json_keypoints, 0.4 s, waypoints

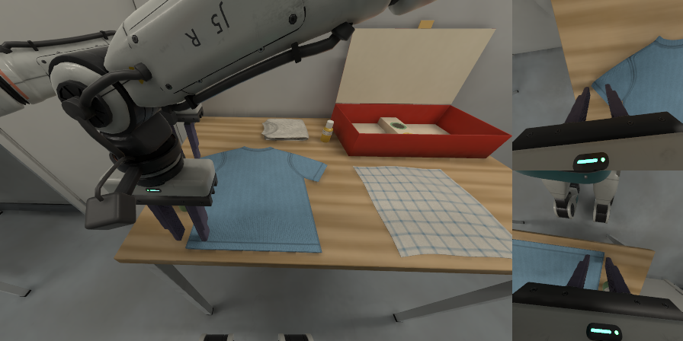R 312 123 858, 0 0 -100, 3 100 0, 38. L 552 198 857, 1 0 -100, -2 -100 0, 38. Base. Head 0 43. Camera 153 0 1168, 73 0 -68, 0 -100 0
{"right": {"points": [312.1, 123.2, 977.7, 311.0, 94.2, 857.7, 312.8, 152.2, 857.7]}, "left": {"points": [551.4, 198.0, 977.2, 551.7, 169.1, 857.1, 553.0, 227.1, 857.2]}, "base": [0.0, 0.0, 0.000], "head": [-0.001, 0.749]}

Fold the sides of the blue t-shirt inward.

{"right": {"points": [311.2, 121.8, 968.0, 310.3, 96.1, 848.0, 311.8, 147.5, 848.0]}, "left": {"points": [549.2, 189.4, 969.1, 549.9, 162.0, 849.1, 551.1, 217.0, 849.1]}, "base": [0.6, 0.0, 0.000]}
